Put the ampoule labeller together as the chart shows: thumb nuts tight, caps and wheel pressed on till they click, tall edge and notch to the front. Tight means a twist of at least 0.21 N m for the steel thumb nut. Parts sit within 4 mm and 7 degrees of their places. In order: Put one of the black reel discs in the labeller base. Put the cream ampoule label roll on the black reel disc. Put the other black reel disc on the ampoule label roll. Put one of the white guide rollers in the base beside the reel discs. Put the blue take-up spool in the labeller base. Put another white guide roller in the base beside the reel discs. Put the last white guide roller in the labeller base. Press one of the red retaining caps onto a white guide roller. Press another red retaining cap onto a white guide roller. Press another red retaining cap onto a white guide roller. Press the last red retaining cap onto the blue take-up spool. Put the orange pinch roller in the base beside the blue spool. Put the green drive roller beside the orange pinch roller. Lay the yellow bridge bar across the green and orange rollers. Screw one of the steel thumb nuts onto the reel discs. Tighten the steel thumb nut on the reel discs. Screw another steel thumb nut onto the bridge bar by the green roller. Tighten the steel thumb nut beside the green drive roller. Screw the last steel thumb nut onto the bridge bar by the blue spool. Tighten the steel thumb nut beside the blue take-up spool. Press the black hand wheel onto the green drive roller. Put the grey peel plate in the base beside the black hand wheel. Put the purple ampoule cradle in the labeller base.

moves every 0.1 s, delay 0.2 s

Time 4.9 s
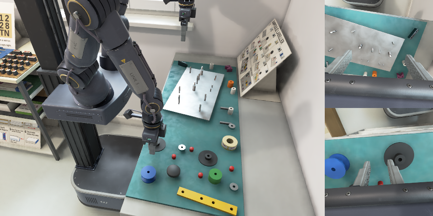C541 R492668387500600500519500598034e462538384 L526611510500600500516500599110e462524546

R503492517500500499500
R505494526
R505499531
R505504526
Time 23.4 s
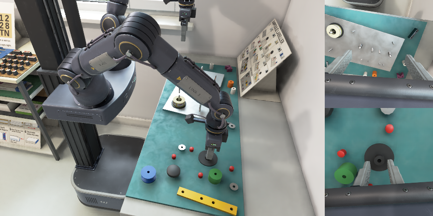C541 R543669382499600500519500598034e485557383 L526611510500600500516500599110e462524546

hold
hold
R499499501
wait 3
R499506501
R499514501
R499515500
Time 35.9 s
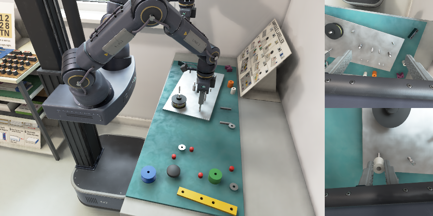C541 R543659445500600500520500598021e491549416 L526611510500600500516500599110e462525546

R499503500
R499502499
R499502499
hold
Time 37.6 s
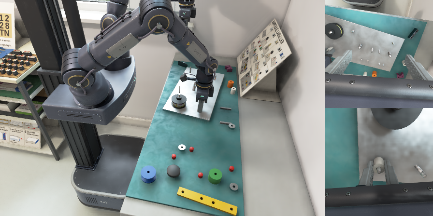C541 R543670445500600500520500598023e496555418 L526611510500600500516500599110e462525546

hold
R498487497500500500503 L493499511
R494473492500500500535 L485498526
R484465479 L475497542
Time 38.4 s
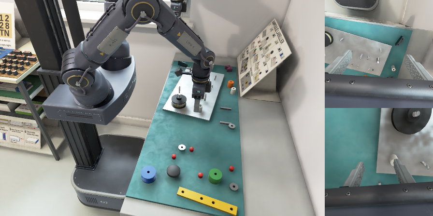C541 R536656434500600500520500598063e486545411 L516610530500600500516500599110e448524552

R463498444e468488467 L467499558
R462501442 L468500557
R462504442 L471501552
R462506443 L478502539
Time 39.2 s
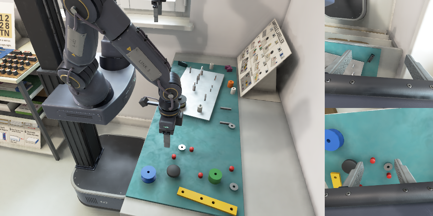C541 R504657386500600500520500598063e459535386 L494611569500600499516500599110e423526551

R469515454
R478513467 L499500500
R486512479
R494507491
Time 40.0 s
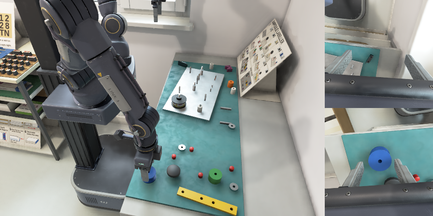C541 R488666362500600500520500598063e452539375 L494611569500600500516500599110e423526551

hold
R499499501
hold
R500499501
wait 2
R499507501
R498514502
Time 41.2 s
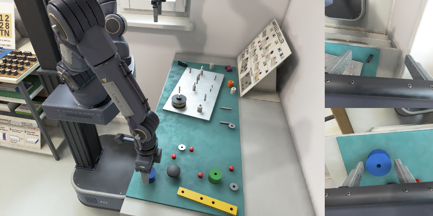C541 R488672362500600500520500598063e456542374 L494611569500600500516500599110e423526551

hold
hold
R499500500500500500460
R499500500500500500460
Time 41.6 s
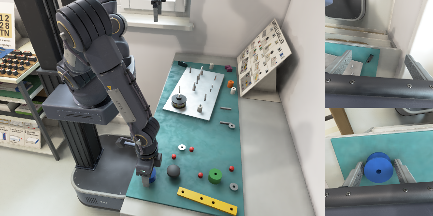C541 R488676362500600500520500598063e459545372 L494611569500600500516500599110e423526551

R499500500500500500460
hold
R499499501500500500460
R499499501500500500490
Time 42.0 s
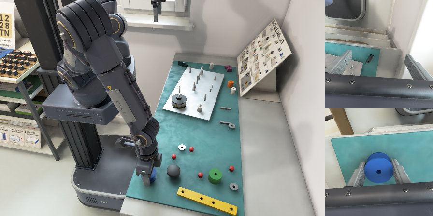C541 R488676362500600500520500598051e460545372 L494611569500600500516500599110e423526551

R500499500500500500490
R500500500500500500490
hold
R499499500
hold
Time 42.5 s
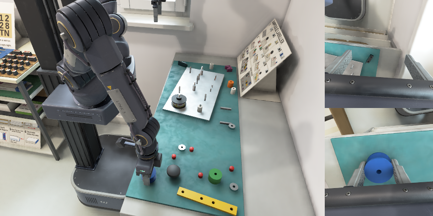C541 R488676362500600500520500598050e460545372 L494611569500600500516500599110e423526551

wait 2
R500487503
R502474509
R507467526
R512468544
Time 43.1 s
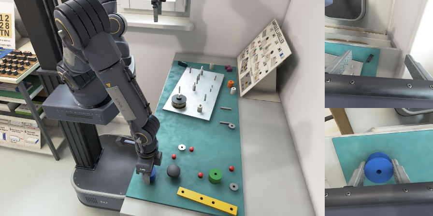C541 R489673363500600500520500598050e458544372 L494611569500600500516500599110e423526551

R517472556
R518480560
R518486562
R518488564e514495522
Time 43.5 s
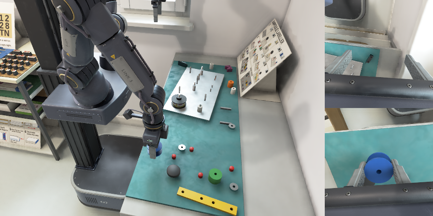C541 R495660382500600500520500598050e455535383 L494611570500600500516500599110e423526551

R519490564
R519493563
R519495563
R518495563
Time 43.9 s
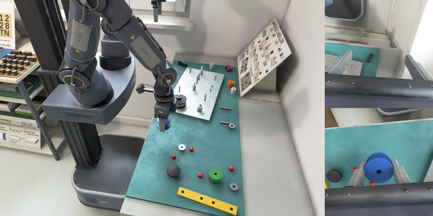C541 R503656409500600500520501598050e461532394 L494611570500600500516500599110e423526551

R518496563
R519497564
R519498564
R519498564
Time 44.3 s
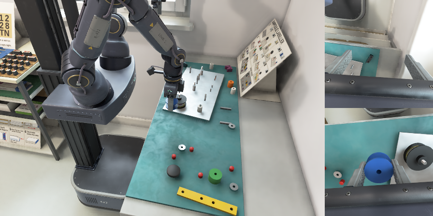C541 R511654436500600500520500598050e471533407 L494611570500600500516500599110e423526551

R519499564
R519500564
R518501562e518519537
R519501564
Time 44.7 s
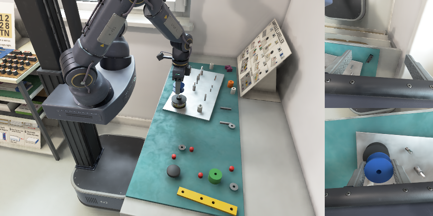C541 R520654463500600499520501598050e480537424 L494611570500600500516500599110e423526551

R519502563
R519502564
R519503562
R518505561
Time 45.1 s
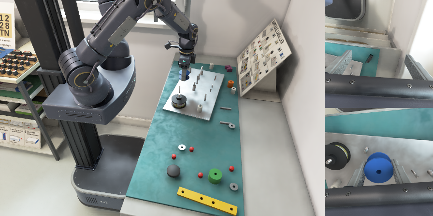C541 R528655491500600499520501598050e487547442 L494611570500600500516500599110e423526551

R517506559
R516507554
R513507540
R509508526
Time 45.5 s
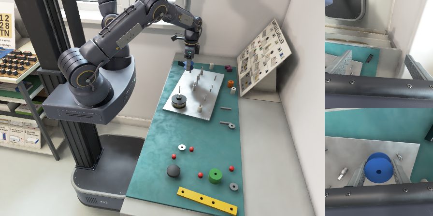C541 R536657517500600499520501598050e491562461 L494611570500600500516500599110e423526551

R504506512
R501503503
R500500500
hold
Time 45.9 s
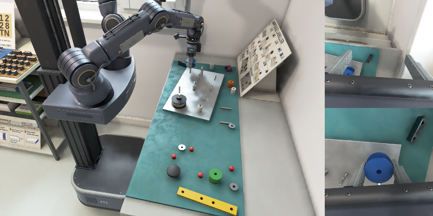C541 R540661527500600500520500598050e491575471 L494611570500600500516500599110e423526551

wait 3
R499499498
hold
R498499498
R498499498
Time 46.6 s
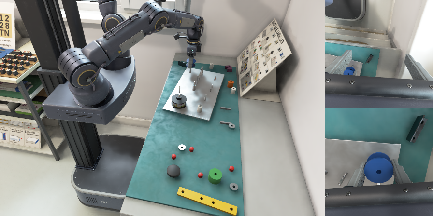C541 R540661527500600500520500598050e492575471 L494611570500600500516500599110e423526551

hold
hold
R500501499
R500502500
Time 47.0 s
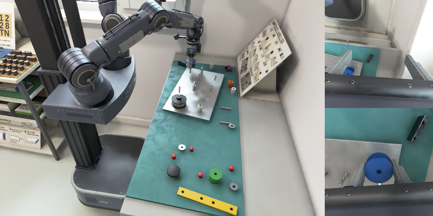C541 R540661527500600500520500598050e492575470 L494611570500600500516500599110e423526551

R500503500
R500503499
R499503499
R499502499
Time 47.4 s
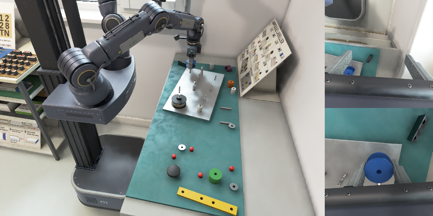C541 R540662527500600500520500598050e492576471 L494611570500600500516500599110e423526551

R499502499
hold
hold
hold
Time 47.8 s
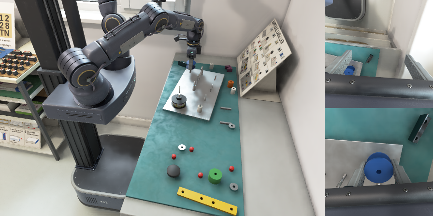C541 R540663527500600500520500598050e492577471 L494611570500600500516500599110e423526551

R499505499
R499512499
R499517499
R499517499
R499514499
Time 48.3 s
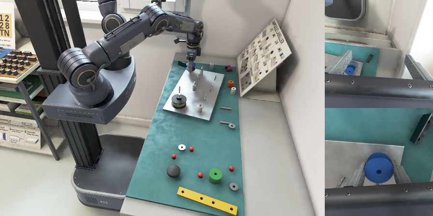C541 R540667527500600500520500598050e492578471 L494611570500600500516500599110e423526551

R499509499500500500514
R499504499500500500507
hold
R499499500
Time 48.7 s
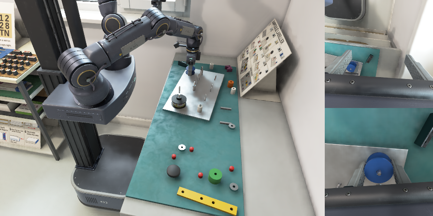C541 R540673527500600500520500598052e493582472 L494611570500600500516500599110e423526551

R499499500
hold
hold
hold
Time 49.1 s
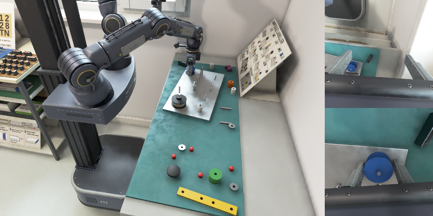C541 R540673527500600500520500598057e493582472 L494611570500600500516500599110e423526551

R499487499500500500503 L511506495500500500460
R498475498 L524515491500500500460
R497471491 L539524486500500500460
R493474480 L549531483
R488475462e499455467 L556535481500500499460
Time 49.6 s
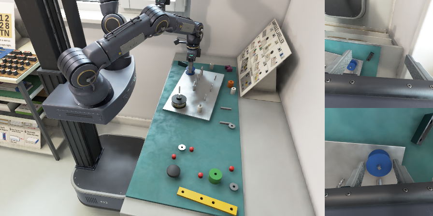C541 R540666526500600500520500598057e492579471 L501615568500600500516500599110e429525552

R483477447 L556535481500500499460
R480478440 L555535481500500499460
R478480437 L556536481500500499463
R478482436 L556536481
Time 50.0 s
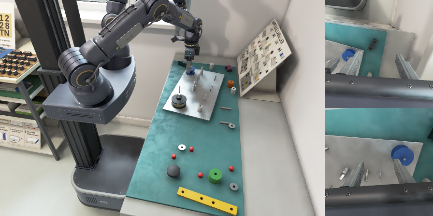C541 R535656509500600500520500598060e491561459 L525630560499600500516500599070e459525551

R479483435 L556537481
R479484437 L555537482
R479484437 L554537482
R479485435 L552537483
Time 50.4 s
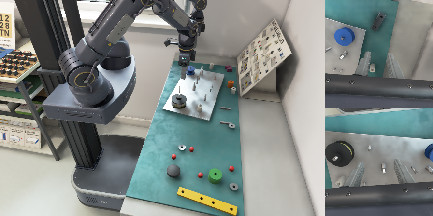C541 R526649482500600500520500598060e485543439 L549646552499600500516500599033e487535547

R479486435 L546535484
R479486435 L532528489
R479486436 L519519493
R479487435 L509509497
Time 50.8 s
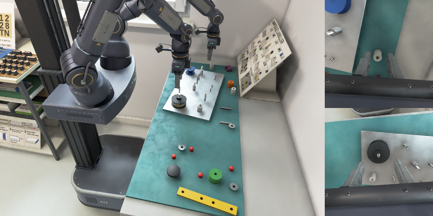C541 R517643455500600500520500598060e474533420 L570662545499600500516501599033e508552542

R479488435
R479488434
R480488437
R481490440
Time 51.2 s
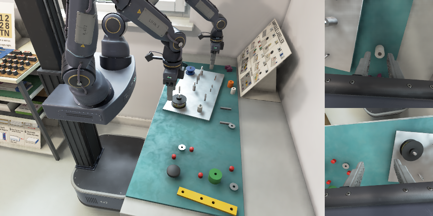C541 R508638428500600500520500598060e458527404 L573666544500600500515500599033e512558541

R482492446499500500500
R487495459
R491498473
R495500486
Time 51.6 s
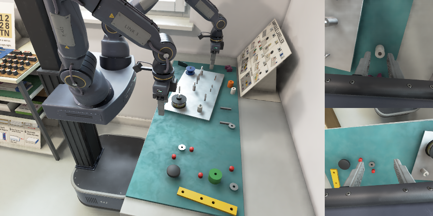C541 R500634404500600500520500598060e442525395 L573666544500600500515500599033e512558541

hold
hold
hold
hold
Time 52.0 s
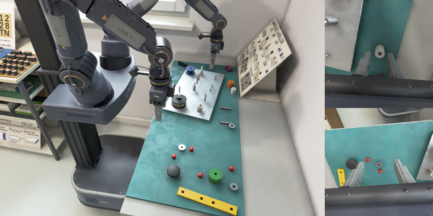C541 R499634399500600500520500598060e439525394 L573666544500600500515500599033e512558541

hold
R500500501 L499498500
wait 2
R499499500
hold
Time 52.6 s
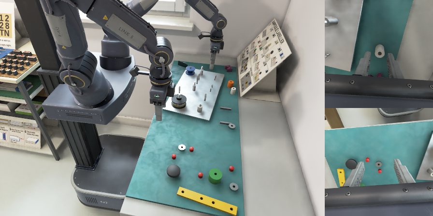C541 R499634399500600500520500598060e439525394 L573666544500600500515500599033e512558541

L499501500
L499509501
L500517501
L500518501
L499515501
L499507501
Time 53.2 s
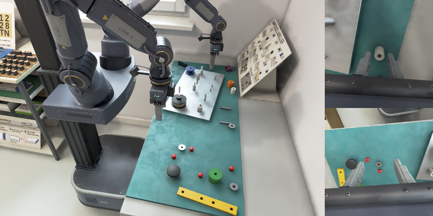C541 R499634399500600500520500598060e439525394 L573669545500600500516500599033e514560541

hold
hold
L499499500500500500467
hold
hold
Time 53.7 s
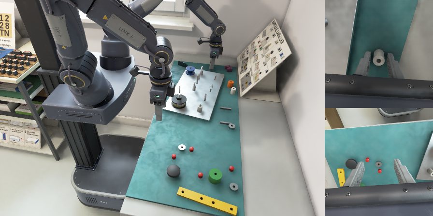C541 R499634399500600500520500598060e439525394 L573674545500600500515500599033e515563541

hold
hold
hold
hold
hold
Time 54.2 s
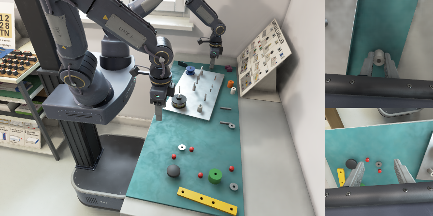C541 R499634399500600500520500598060e439525394 L573674545500600500515500599020e515563541

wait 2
L498487498
L496473495
L486462484
L475459471
L467464459
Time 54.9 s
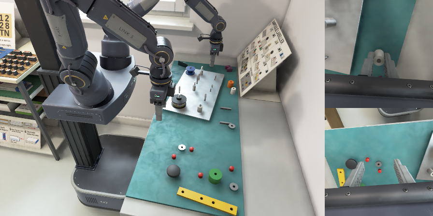C541 R499634399500600500520500598060e439525394 L572667544500600500515500599020e513559541

L462474453
L459484450
L458489448
L458494448
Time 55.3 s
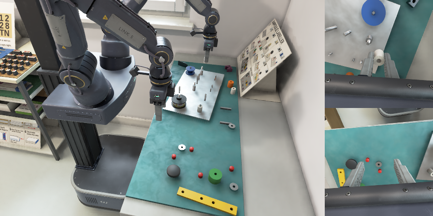C541 R499634399500600500520500598060e439525394 L558653526500600500515500599020e502543534

L457497448
L457501448
L459504450500501500500
L460507451
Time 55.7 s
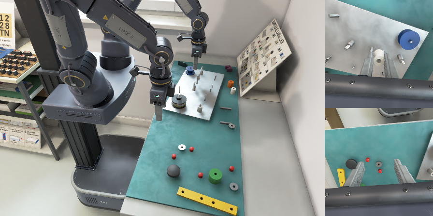C541 R499634399500600500520500598060e439525394 L541651504500600500515500599020e493535525

L463509456
L473511468
L483511480
L491508490
